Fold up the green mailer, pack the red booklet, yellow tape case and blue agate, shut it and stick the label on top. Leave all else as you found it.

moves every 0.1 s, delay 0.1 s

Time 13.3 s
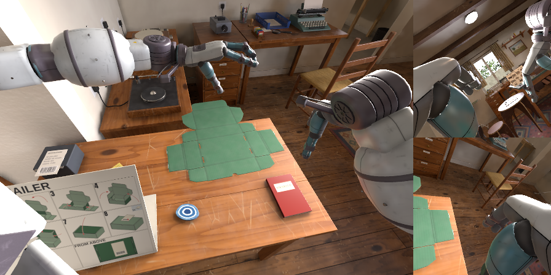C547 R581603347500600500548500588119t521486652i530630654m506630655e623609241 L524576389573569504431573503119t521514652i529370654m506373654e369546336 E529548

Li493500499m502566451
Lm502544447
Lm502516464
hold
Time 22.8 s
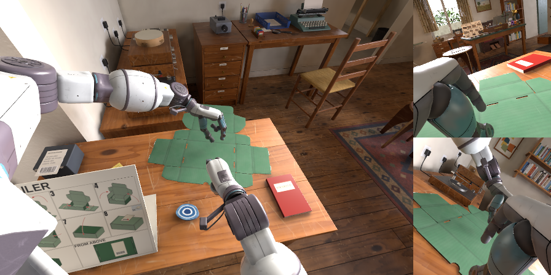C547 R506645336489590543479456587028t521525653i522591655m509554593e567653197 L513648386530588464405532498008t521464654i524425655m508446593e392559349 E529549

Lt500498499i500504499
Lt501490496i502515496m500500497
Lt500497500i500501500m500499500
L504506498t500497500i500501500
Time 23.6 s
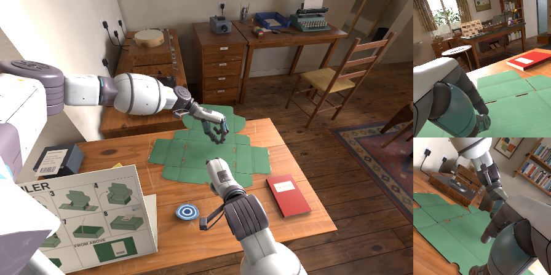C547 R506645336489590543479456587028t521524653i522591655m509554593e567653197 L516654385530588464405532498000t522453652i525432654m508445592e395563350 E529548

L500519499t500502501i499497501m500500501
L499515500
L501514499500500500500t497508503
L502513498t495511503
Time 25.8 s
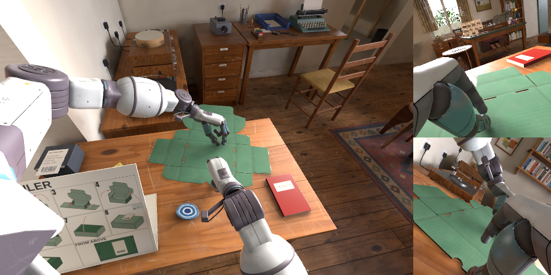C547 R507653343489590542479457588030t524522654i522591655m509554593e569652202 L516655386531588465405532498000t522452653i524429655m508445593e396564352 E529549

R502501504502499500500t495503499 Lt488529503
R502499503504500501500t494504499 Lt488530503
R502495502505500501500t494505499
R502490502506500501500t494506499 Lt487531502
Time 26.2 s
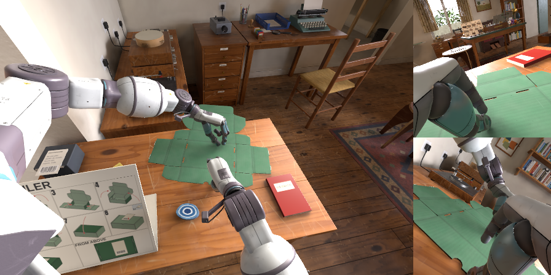C547 R507652342488589544479455587032t522521654i522591655m509554593e568652200 L517655386531588465405532498000t522453653i524429655m508445593e396564351 E529549

R503486505505500500500t495507499
R502484509t499505499 Lt487531502
R501482513501499500500t503500500
R501481516t504498500
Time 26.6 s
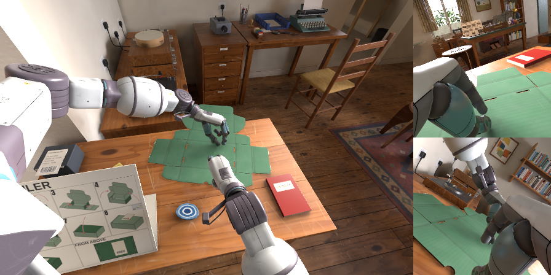C547 R507646344488587548479450584025t518527653i522591655m509554593e569652202 L517655386531588465405532498000t522454653i524429655m508445593e396564351 E529548

R502482521
R503484525
R503489529
R503494531e507493530
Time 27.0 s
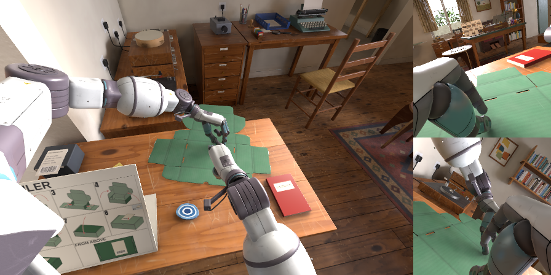C547 R508638352488587549479450584027t521525653i522591655m509554593e569651213 L517655386531588465405532498000t522454653i524429655m508445593e396564351 E529548

R503502530e516490528 Lt486530502
R503509528e515490523
R503514525499500500500e507494518
R502513523499500500500e501496516
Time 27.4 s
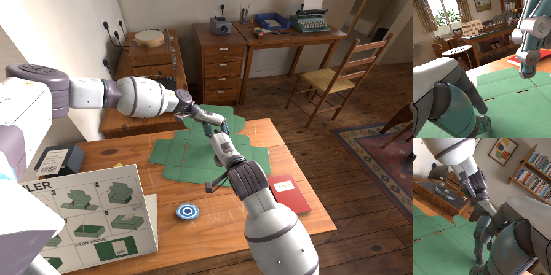C547 R509639363488587548479450584027t521525653i522591655m509554593e574648223 L517655386531588465405532498000t522454652i524429655m508445593e396564351 E529549

R501512519500500500500e499498509
R501512514502500501500e498500501
R501510509503500501500e498502497
R501506506
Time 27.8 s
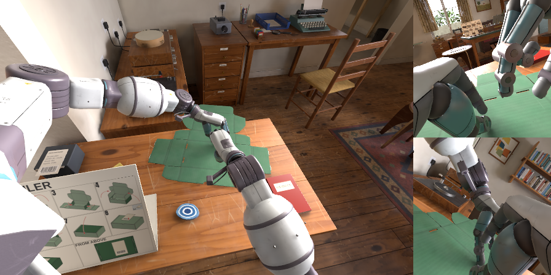C547 R510644369487586549479449584027t521525653i522591655m509554593e574647225 L517655386531588465405532498000t522454652i524429655m508445593e396564351 E529549

R500497499
R499488491
R501482477499503500500
R504480467498505500500
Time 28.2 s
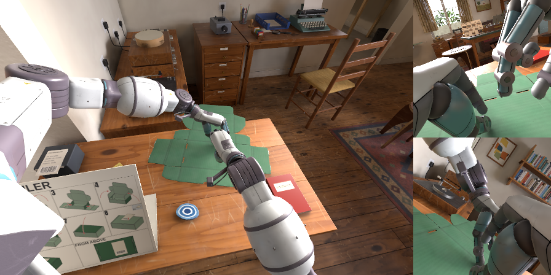C547 R510640366487586550479448583027t521525653i522591655m509554593e573648222 L517655386531588465405532498000t522454652i524429655m508445593e396564351 E529549

R507482464498502500500
R511485468499495500500e519498477
R514492478500488500500 Lt486529503
R514498487501482501500
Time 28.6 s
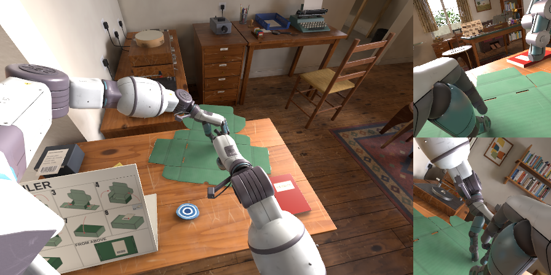C547 R513633352487586549478449583027t521525653i522591655m509554593e579648213 L517655386531588465405532498000t522454652i524429655m508445593e396564351 E529548

R514502492501479502500
R514503493501479503500
R514502493500479503500
R514501494500479503500
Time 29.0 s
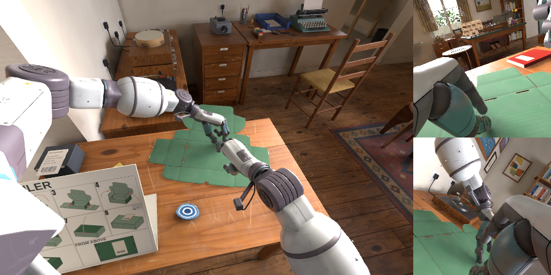C547 R517633347473584546458446573027t521525653i522591655m509554593e606634214 L517655386531588465405532498000t522454653i524429655m508445593e396564351 E529549

R514501494500479502500 Lt486529502
R514502495501480503500
R514502495500480503500e541456513
R514501496500481503500e519478507
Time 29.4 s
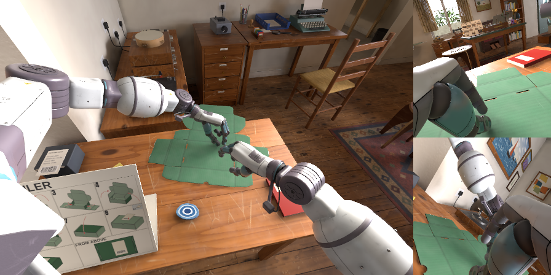C547 R521632343459583538441444558027t521525653i522591655m509554593e627615219 L517655386531588465405532498000t522454653i524429655m508445593e396564351 E529548

R512501495500480502500e502497504
R512501495501480502500e495504504
R513501495501479502500
R513501495501479503500
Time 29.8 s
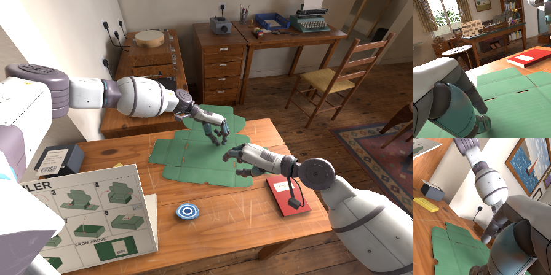C547 R525632339449581528429442540027t521525653i522591655m509554593e627615220 L517655386531588465405532498000t522454653i524429655m508445593e396564351 E529548

R512501496500480502500 Lt486529501
R511501496500481502500
R510501497500484501500
R508501498500487501500
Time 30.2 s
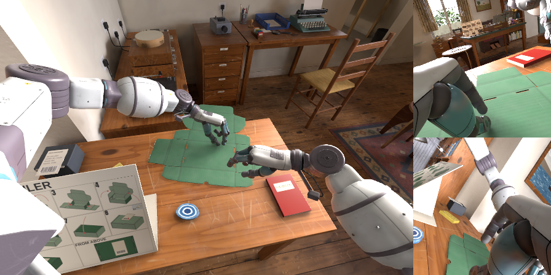C547 R530632336441580514423439519027t521525653i522591655m509554593e625615225 L517655386531588465405532498000t522454651i524429655m508445593e396564351 E529548

R506501500500490501500
R505501501500492501500 Lt486528503
R502502501
R501502502499498500500
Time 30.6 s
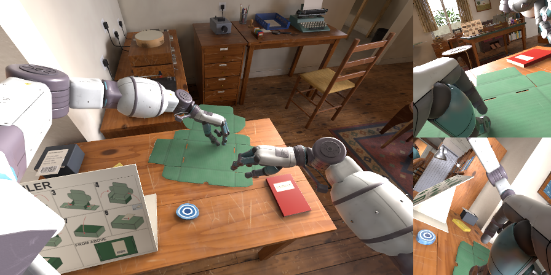C547 R532631334439579507422438509027t521525653i522591655m509554593e624615229 L517655386531588465405532498000t522454651i524429655m508445593e396564351 E529548

R500502502499499500500
Lt486527504
Lt486526504
Lt487525503
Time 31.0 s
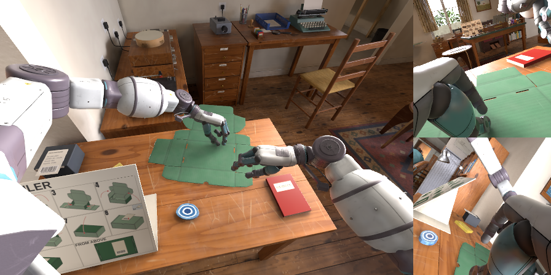C547 R532631334439579506422438508027t521525653i522591655m509554593e624615229 L517655386531588465405532498000t522454652i524429655m508445593e396564351 E529548

Lt487525503
R501503503
R501504504
hold
Lt487526503
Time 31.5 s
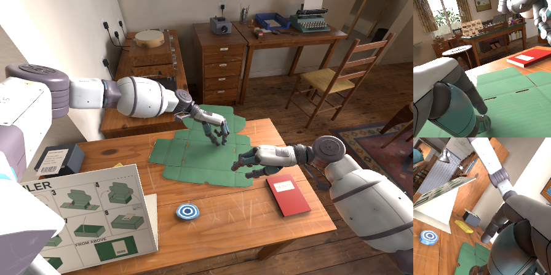C547 R532632334439579506422438508027t521525653i522591655m509554593e623615230 L517655386531588465405532498000t522453652i524429655m508445593e396564351 E529548

hold
R501502503
Lt488527503
R499502504500502499500
R495502504499506499500e504498494
R490503505498512498500e506499488
R484504506498518497500e507499483
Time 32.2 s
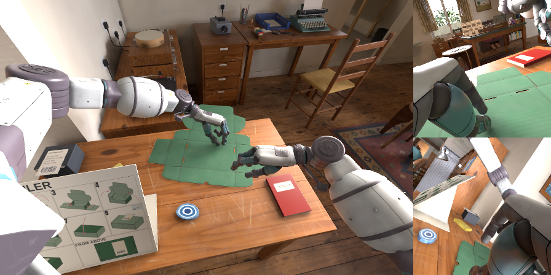C547 R531632335440579509422439512027t521525653i522591655m509554593e625615228 L517655386531588465405532498000t523453652i524429655m508445593e396564351 E529549

R480504507498523496500
R477503508497526496500
R477503508497527496500e515487492 Lt488527503
R480502508499524497500e512488497 Lt488528503
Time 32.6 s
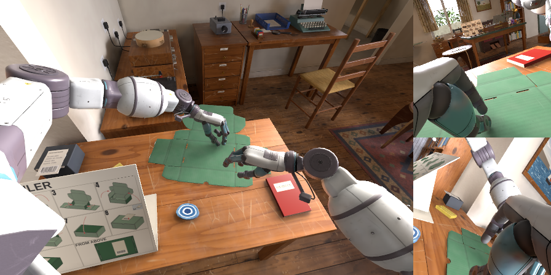C547 R523634338450583523426445539027t521525653i522591655m509554593e628613223 L517655386531588465405532498000t522453652i524429655m508445593e396565351 E529548

R483501507500520497500
R484501506499518498500e481523492
R482503506499519497500e460547486
R481505506498521497500e444558482
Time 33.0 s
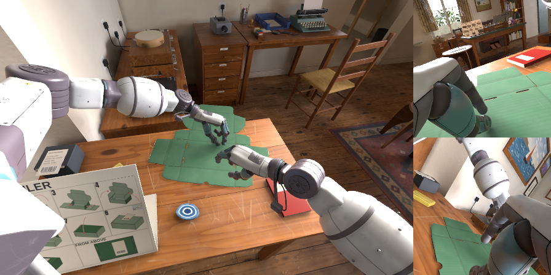C547 R516634340460586533438449559027t521525653i522591655m509554593e623619220 L517655386531588465405532498000t523453652i524429655m508445593e396564351 E529549

R481506506498523496500
R482509504498525496500
R482515500498526496500 Lt488528503
R486520495498524497500e416548466
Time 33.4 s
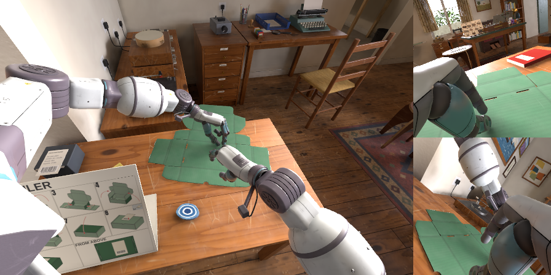C547 R509637341475588540456453577027t521525653i522591655m509554593e596640213 L517655386531588465405532498000t523453652i524429655m508445593e396564351 E529549

R490520492498520498500
R494519492498516498500
R496514495499511498500 Lt488529503
R498509498500506499500
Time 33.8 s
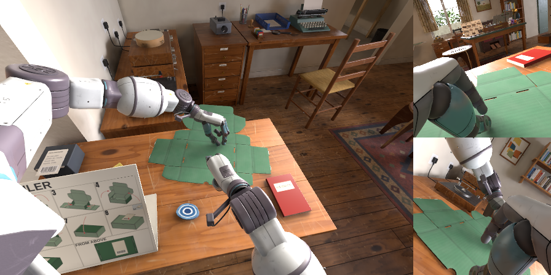C547 R506643338487590542476456586027t521525653i522591655m509554593e574651202 L517655386531588465405532498000t523453652i524429655m508445593e396564351 E529548

hold
hold
R501504502
R501515502
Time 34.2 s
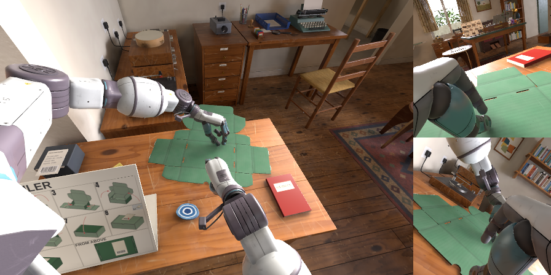C547 R505645337489590543478456587027t521525653i522591655m509554593e572651200 L517655386531588465405532498000t523453652i524429655m508445593e396564351 E529548

R502526501499500500500
R502528502
R502522505
R501512510
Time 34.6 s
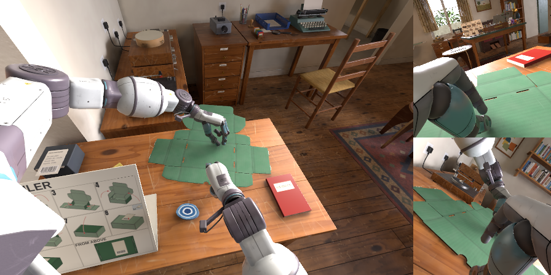C547 R506653337489590543478456587027t521525653i522591655m509554593e572652197 L517655386531588465405532498000t523453652i524429655m508445593e396564351 E529548

R502507515 Lt489530503
R502505519t500497501
R502505519
R501505513t499496501
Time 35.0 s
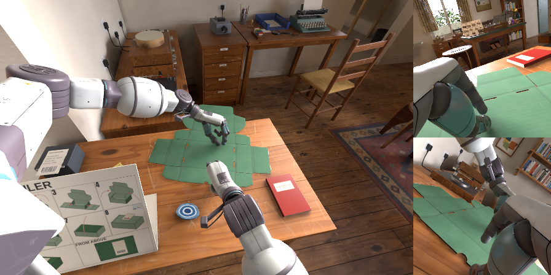C547 R506654341489590542478456587026t522526653i522591655m509554593e572651202 L517655386531588465405532498000t522453652i524429655m508445593e396564351 E529548

R501506508
R501507506
Rt497501501
hold
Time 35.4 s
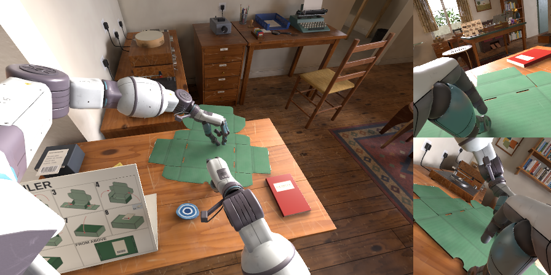C547 R506653343489590541479457588030t523522653i522591655m509554593e572651203 L517655386531588465405532498000t522454652i524429655m508445593e396565352 E529548

R501507507
R502506510t496502500
R502506511t496503499
Rt495505499
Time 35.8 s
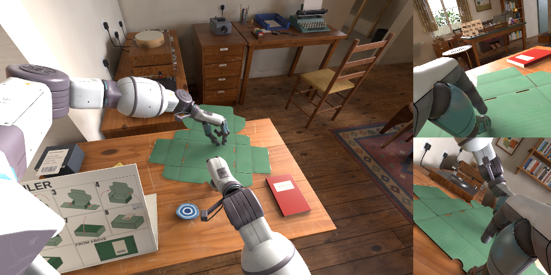C547 R506652344489591541479457588033t524519654i522591655m509554593e572651205 L517655386531588465405532498000t522453652i524429655m508445593e396565352 E529548

Rt494508499
Rt494510499
Rt494511498
Rt493512498
R503505506504499500500t493513498
R503502506505499500500t493514498 Lt490529503
